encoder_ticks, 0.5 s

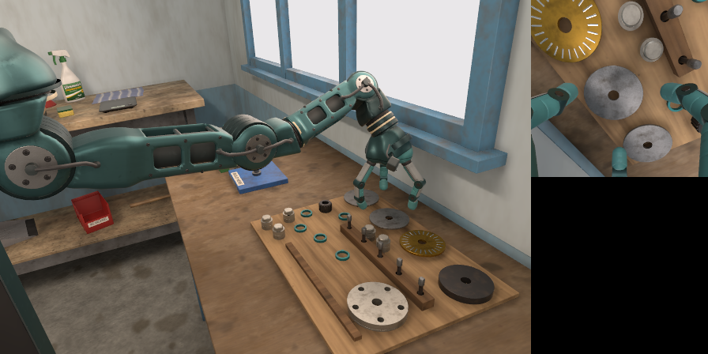R joints -12 73 35 -37 -91 -118, 703 62 76, 0 0 -100, -55 84 0, 99, tips 0 -58 152, 50 29 153, -50 29 153. Torso joints 473. Base. Camera 286 -580 498, 20 88 -43, 96 -27 -10
1916,2879,2442,1631,1018,710,99,0,-58,152,50,29,153,-50,29,153,473,0,0,2048

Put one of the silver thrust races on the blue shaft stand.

1919,2866,2427,1639,1056,706,99,0,-58,152,50,29,153,-50,29,153,473,0,0,2048
